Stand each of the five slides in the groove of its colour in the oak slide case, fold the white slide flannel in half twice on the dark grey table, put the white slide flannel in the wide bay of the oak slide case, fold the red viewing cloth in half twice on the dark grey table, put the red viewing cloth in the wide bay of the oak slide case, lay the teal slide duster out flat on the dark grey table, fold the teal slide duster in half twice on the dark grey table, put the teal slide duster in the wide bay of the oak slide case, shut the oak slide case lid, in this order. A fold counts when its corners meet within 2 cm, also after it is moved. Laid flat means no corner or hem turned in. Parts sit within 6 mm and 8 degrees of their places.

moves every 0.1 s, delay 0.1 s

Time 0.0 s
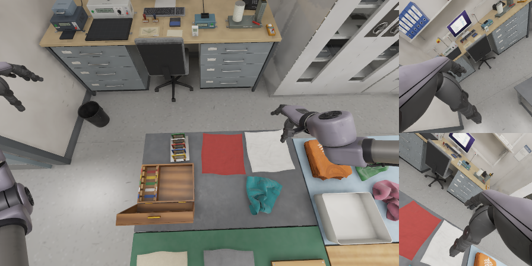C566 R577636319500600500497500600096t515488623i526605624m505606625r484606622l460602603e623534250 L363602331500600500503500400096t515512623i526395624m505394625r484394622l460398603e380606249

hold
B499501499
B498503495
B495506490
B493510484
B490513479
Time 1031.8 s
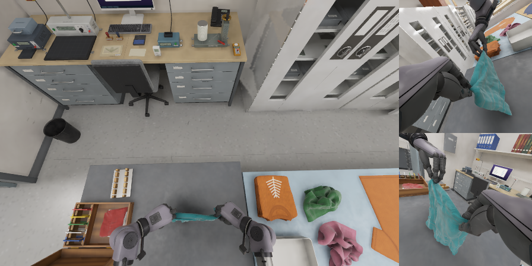C566 R520709238455589493442477578000t514535626i521549625m505549627r488543556l472540551e551635153 L469701238527596511418529451000t515462625i521450626m505452626r488457556l472460551e442634148

R499517514500499499500 L499520516500499501500
R499517514501499499500 L499519516
R499516514501499498500 L499518517
R499515515 L499517518500499501500
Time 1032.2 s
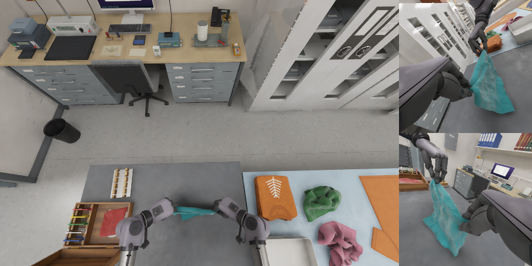C566 R519717243457590493440477577000t514535626i521549625m505549627r488543556l472540551e550640160 L468709244526596511418528450000t515462625i521450626m505452626r488457556l472460551e443640156

R499515516500499499500 L498517519
R500514516500499499500 L500516519
R499513517500499498500 L499515519
R499512517 L499515519500499501500
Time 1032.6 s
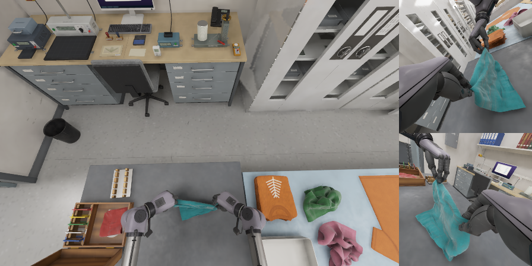C566 R519723250459591493439478576000t514535626i521549625m505549627r488543556l472540551e550644168 L468717252525596511418527450000t515462625i521450626m505452626r488457556l472460551e443645164

R499511517501499499500 L499514520
R500510516501499499500 L500513520501499501500
R499509517500499499500 L498513520
R499509517500499499500 L498513521
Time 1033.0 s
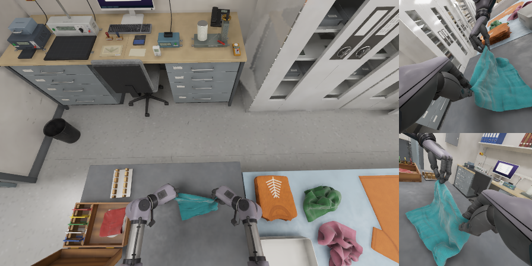C566 R518728257460592493437479575000t514535626i521549625m505549627r488543556l472540551e550648176 L468723261525596512418527449000t515462625i521450626m505452626r488457556l472460551e444649173

R499508518500499498500 L499512521500500501500
R499508518 L499511520
R499508518500499499500 L499511520500499501500
R499507518501499499500 L499510521
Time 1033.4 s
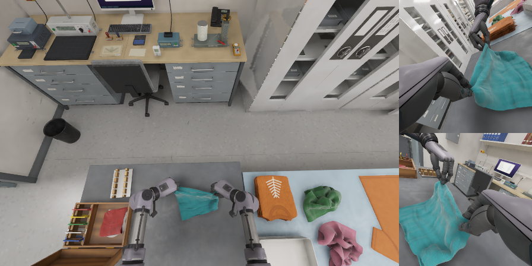C566 R518732265462592492436480574000t514535626i521549625m505549627r488543556l472540551e549651184 L467729270524596512418526449000t515462625i521450626m505452626r488457556l472460551e444652183

R500506517 L500510521500499501500
R499505518500499499500 L499509520
R500505518500499499500 L499508519
R499505517 L499508519501500501500
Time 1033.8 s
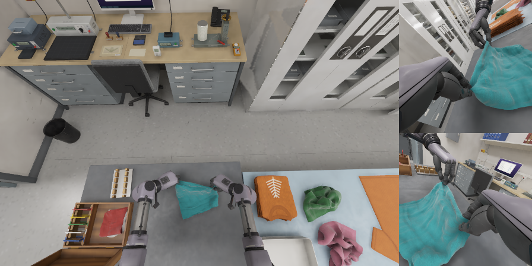C566 R518735273463593492435481573000t514535626i521549625m505549627r488543556l472540551e549653193 L467733279523597512419526448000t515462625i521450626m505452626r488457556l472460551e444654193

R500505517500499499500 L499507519
R500504516500499498500 L499507518500499501500
R499504517 L499507518
R499503516501500499500 L499506517
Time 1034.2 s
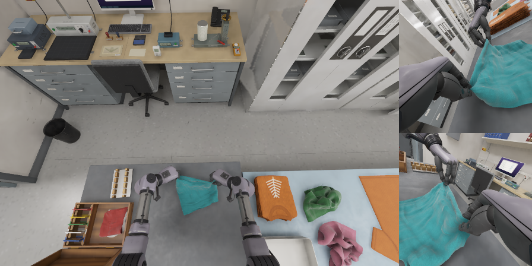C566 R517737280465593492434482572000t514535626i521549625m505549627r488543556l472540551e549654201 L466736287522597513419525448000t515462625i521450626m505452626r488457556l472460551e444654202

R500503515 L499505516
R500503514500499499500 L499505515500499501500
R500502514 L500504515
R500502514500499499500 L500504514
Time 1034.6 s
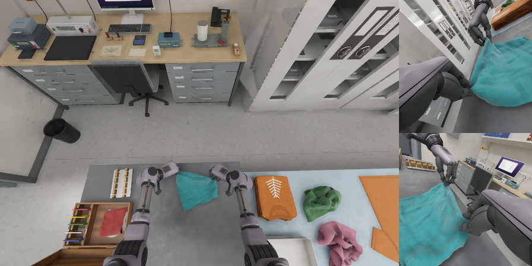C566 R517739287466594492433482572000t514535626i521549625m505549627r488543556l472540551e549654208 L466739294521597513419525447000t515462625i521450626m505452626r488457556l472460551e444654211

R500502512 L499503512
R500501507 L499502507
hold
hold
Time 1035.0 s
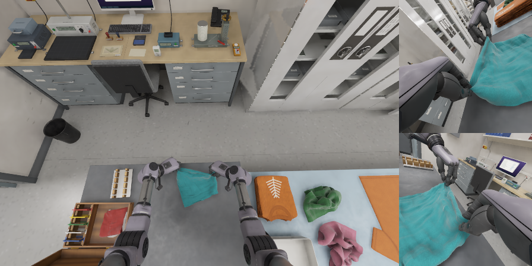C566 R517739292467594492432483571000t514535626i521549625m505549627r488543556l472540551e549654214 L466740299521597513419524447000t515462625i521450626m505452626r488457556l472460551e444653217

L500500500
hold
R500499500
R499497500501501500500
R499494499501501501500
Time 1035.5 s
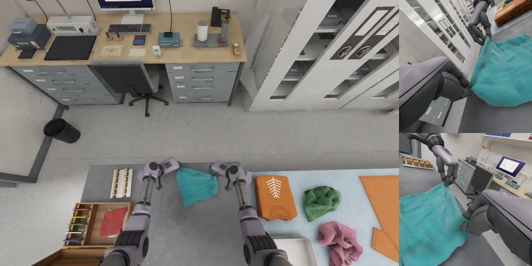C566 R517739292467594492432483572000t514535626i521549625m505549627r488543556l472540551e549654214 L466740299521597513419524447000t515462625i521450626m505452626r488457556l472460551e444653217

R499492497501502501500 L500499500
R499491497501502501500
R497490497501502501500 L500499499
R498490497501503501500 L500499499
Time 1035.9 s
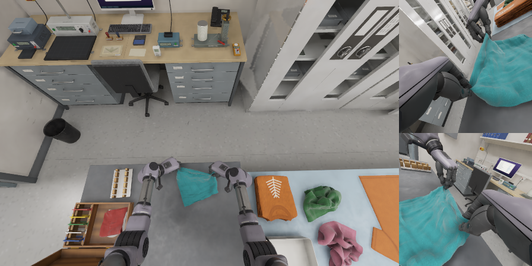C566 R516736291466594494435480573000t514535626i521549625m505549627r488543556l472540551e548654210 L466740299521597513419524447000t515462625i521450626m505452626r488457556l472460551e444653217

R498489496502503502500 L500498499
R498490496502503502500
R498490497501502501500 L501499500
R499491496501502501500 L501499500
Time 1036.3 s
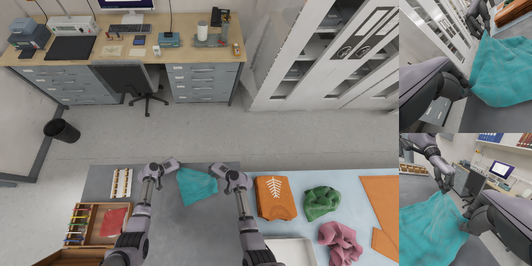C566 R515731289464593498439477576000t514535626i521549625m505549627r488543556l472540551e547654204 L466739299521597513419524447000t515462625i521450626m505452626r488457556l472460551e444653216

R499492496501502501500 L500499500
R499494496501502501500 L500499500
R499496499
hold
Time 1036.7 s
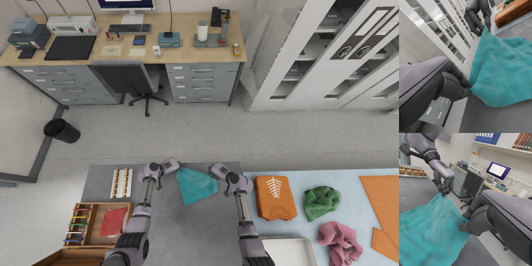C566 R514728288463593501441476577000t514535626i521549625m505549627r488543556l472540551e545653199 L466739299521597513419524447000t515462625i521450626m505452626r488457556l472460551e444653216

L500500500
hold
hold
hold
R501502500502500500500 L499501500499500502500
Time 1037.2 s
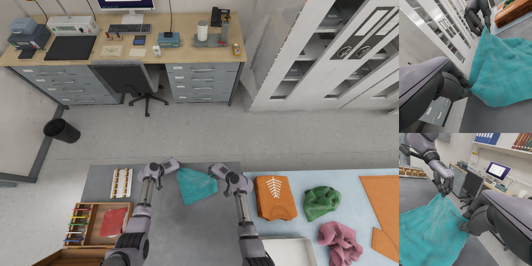C566 R514728288462593501441475577000t514535626i521549625m505549627r488543556l472540551e545653199 L467739299521597513419524447000t515462625i521450626m505452626r488457556l472460551e444653216

R501505501505500500500 L499502501
R501507501506500501500 L500503502498500502500
R500507502507500501500 L499504501497500503500
R501507501508500501500 L499503501497500504500
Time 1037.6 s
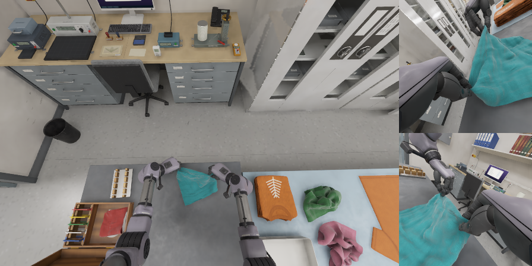C566 R514730289462592506441471575000t514535626i521549625m505549627r488543556l472540551e547653199 L466740299518598511418521447000t515462625i521450626m505452626r488457556l472460551e445653217

R501508500508501501500 L499504501497500504500
R501509499508501501500 L500505501497500504500
R501509499509500501500 L500504501497500504500
R502510498509500501500 L501504501497500504500
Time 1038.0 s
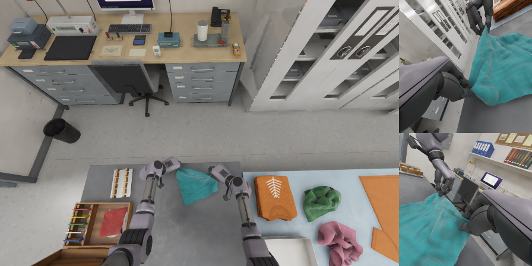C566 R514733289461590517442461572000t514535626i521549625m505549627r488543556l472540551e549654199 L466742299513599507417514446000t515462625i521450626m505452626r488457556l472460551e447653219

R501511496509500501500 L501505501497500504500
R500510496509500501500 L501505500497500504500
R501510495509501501500 L501505500496500504500
R502509496 L502505500496500504500
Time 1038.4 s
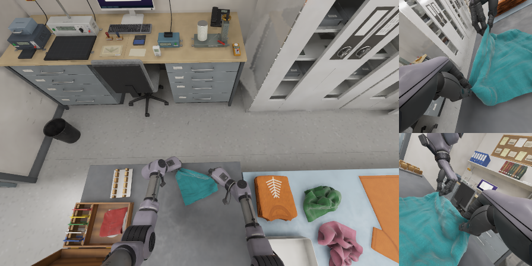C566 R515738288460587529443451566000t514535626i521549625m505549627r488543556l472540551e553654200 L466743299507600502417507445000t515462625i521450626m505452626r488457556l472460551e449652221

R502509495 L501505500497500504500
R501508494 L500505499498500503500
R501508491 L501504499
R501507491 L502504498
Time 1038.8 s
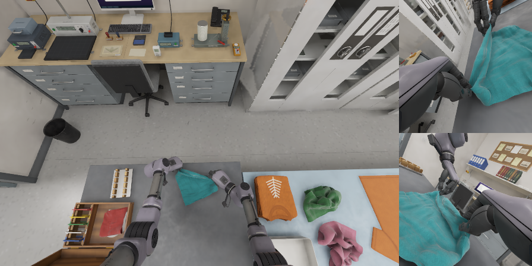C566 R515741286460585534444448564000t514535626i521549625m505549627r488543556l472540551e555654202 L466746299502600497416500445000t515462625i521450626m505452626r488457556l472460551e451651224

R501506490 L502504499
R501506490 L503504499
R501506491 L503503498
R501505492 L503503497
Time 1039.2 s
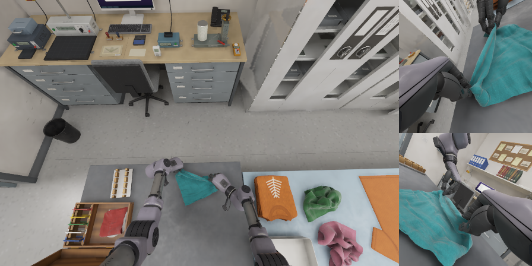C566 R516744282460585534444448564000t514535626i521549625m505549627r488543556l472540551e556654201 L467747298502600497416500445000t515462625i521450626m505452626r488457556l472460551e452651225

R501505491 L503503497
R501504491 L503503498
R501504492 L503502498
R501503493 L503502498
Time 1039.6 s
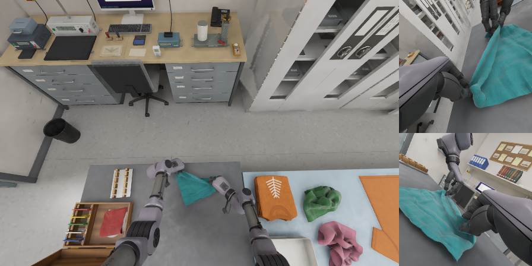C566 R516746279460585534444448564000t514535626i521549625m505549627r488543556l472540551e557654201 L469749297502600497416500445000t515462625i521450626m505452626r488457556l472460551e453651225

R501503493 L503502498
R501502493 L503501498
R501502494 L503501498
hold
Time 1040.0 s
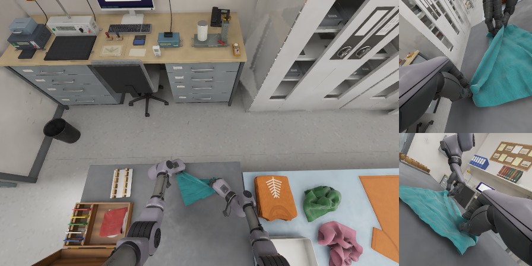C566 R516748276460585533444448564000t514535626i521549625m505549627r488543556l472540551e558654200 L470749296502600497416500445000t515462625i521450626m505452626r488457556l472460551e454651224

R500500499
hold
hold
Rt504528489m500487492 Lt503473489
Rt503519493i500496498m500495495r500499502l500499502 Lt502483493i500506497m500503496r500501502l500501502
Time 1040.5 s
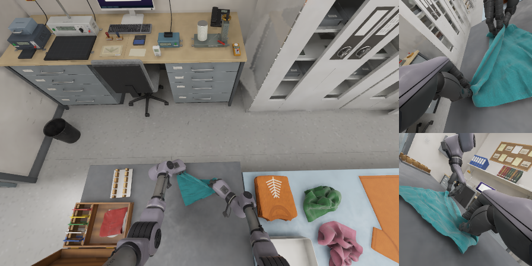C566 R516748275460585533444448564000t514535626i521549625m505549627r488543556l472540551e558654199 L471750296502600497416500445000t515462625i521450626m505452626r488457556l472460551e454651224

Rt501501498i501511501m500511499r500499505l500499504 Lt501502498i501490500m500488499r500501505l500501504
Rt501488499i502521501m500518500r500500507l501498507 Lt500515499i502482501m500482500r500502509l501503506
Rt500483500i502520500m500521500r500500507 Lt500519500i502479500m500479501r500502508l501502506
Ri501515499r500499505l500499504 Lt500514501
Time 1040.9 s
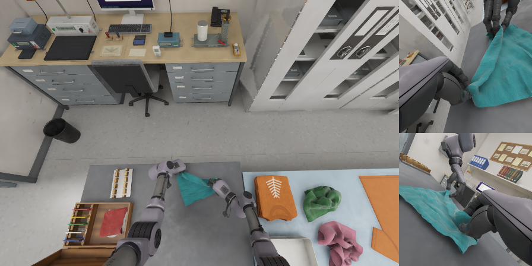C566 R516748275460585533444448564018t515530624i522563626m505563626r488542562l473538557e558654199 L471750296502600497416500445017t515469624i522437626m505437625r489459563l473462556e454651224

Rt500495500i501505499r500498503 Li501495499m500494500l500500502
Rm500501500 Lt500501500
hold
hold
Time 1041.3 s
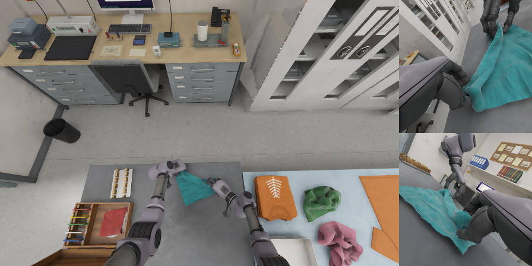C566 R516748275460585533444448564036t515522624i523572625m505572625r489540566l473538559e558654199 L471750296502600497416500445035t515478625i523428625m505428625r489460566l473463559e454651224

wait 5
R500497500499500499500 L500497500499500499500
R500494500497499499500 L499494500499499498500
R500491500495499499500 L498492500499498498500
R501490501494499498500 L499491500498498498500
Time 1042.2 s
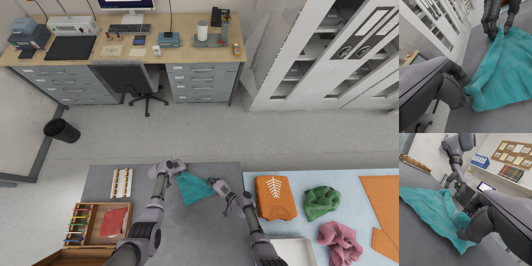C566 R516747275460586531443450565035t515522624i523572625m505572625r489540566l473538559e557654197 L471748296503600496417501445035t515478624i523428625m505428625r489460566l473463559e454651223

R501490501494499498500 L498491500498498497500
R502489502493499498500 L497490500498498497500
R502489501493499498500 L497489501498498497500
R503488502493499498500 L498489501498498496500
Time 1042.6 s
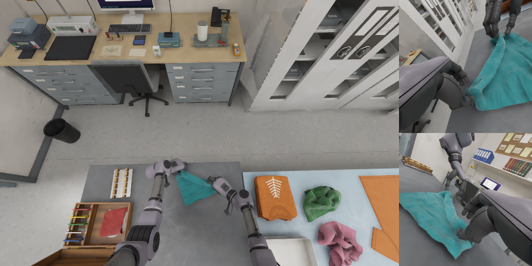C566 R517742275462590522441458568035t515522624i523572625m505572625r489540566l473538559e554653192 L470744296507600494418502442035t515478624i523428625m505428625r489460566l473463559e453652221

R503488503492499498500 L497489500498498496500
R505489504492499497500 L496489499498498497500
R506490504493499497500 L495490500498498497500
R506490504493499498500 L495490501498497496500
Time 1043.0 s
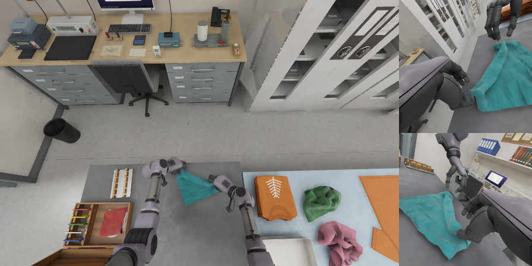C566 R519738276465593511438468572035t515522624i523572625m505572625r489540566l473538559e551652190 L469739295513599491420505440035t515478624i523428625m505428625r489460566l473463559e451653219

R506490505492499498500 L494490500498497496500
R506491506493499498500 L495490499498498497500
R506492506494499498500 L495491499498498497500
R507493505494499498500 L494492500498498497500
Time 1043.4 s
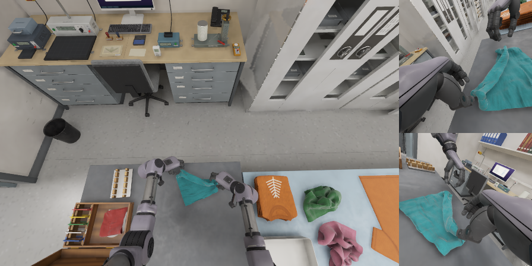C566 R522733277468595501436478574035t515522624i523572625m505572625r489540566l473538559e550653192 L467735295518598489423507436035t515478624i523428625m505428625r489460566l473463559e448653217

R506495504495499498500 L495493500
R505496504496499499500 L496495500499499498500
R504497502497499499500 L498497500
hold
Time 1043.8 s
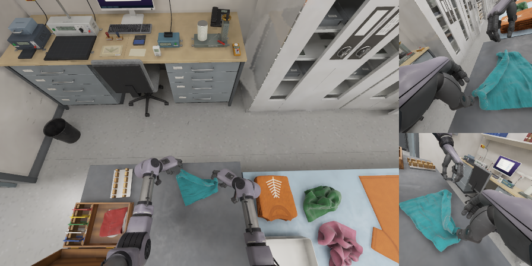C566 R524731279470595493435485574035t515522624i523572625m505572625r489540566l473538559e551653194 L465732295522597487425508435035t515478624i523428625m505428625r489460566l473463559e446653216

L500500500
hold
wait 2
R499500500
hold
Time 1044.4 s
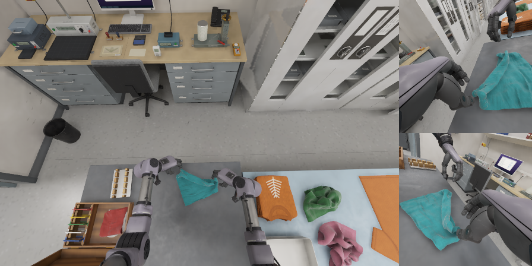C566 R525731279471595492434486574035t515522624i523572625m505572625r489540566l473538559e551653195 L465732295522597487425509434035t515478624i523428625m505428625r489460566l473463559e445653216

R499500500
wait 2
B500499501
B498494511
B496483527
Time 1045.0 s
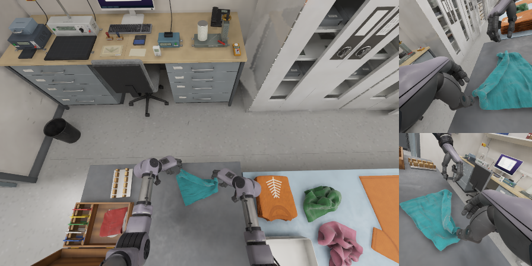C566 R524731279471595492434486574035t515522624i523572625m505572625r489540566l473538559e551653195 L464731295522597487425509434035t515478624i523428625m505428625r489460566l473463559e445653216

B494473544
B493465556
B493464559
B493468551
